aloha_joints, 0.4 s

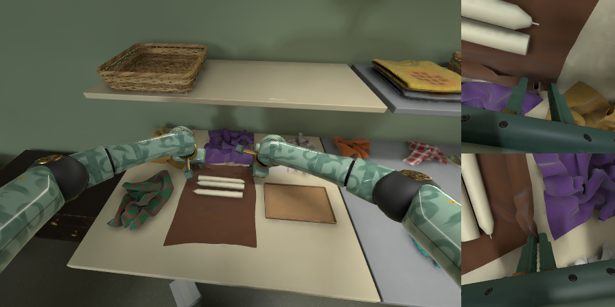R joints 71 14 -90 67 70 -60 -14, 603 -33 852, 42 21 -88, 90 1 43, 6. L joints 68 28 -84 69 74 -71 68, 606 199 837, 35 0 -94, -1 100 -1, 34. Torso joints 368. Base. Head 6 46. Camera 136 8 1406, 69 7 -72, 10 -100 0
[1.184, 0.496, -1.458, 1.209, 1.288, -1.243, 1.190, 0.30, 1.238, 0.247, -1.570, 1.168, 1.214, -1.051, -0.253, 0.06, 0.368, 0.000, 0.000, 0.000, 0.098, 0.800]

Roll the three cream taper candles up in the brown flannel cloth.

[1.183, 0.496, -1.459, 1.210, 1.287, -1.243, 1.190, 0.21, 1.238, 0.246, -1.570, 1.168, 1.214, -1.051, -0.253, 0.06, 0.368, 0.000, 0.000, 0.000, 0.098, 0.801]
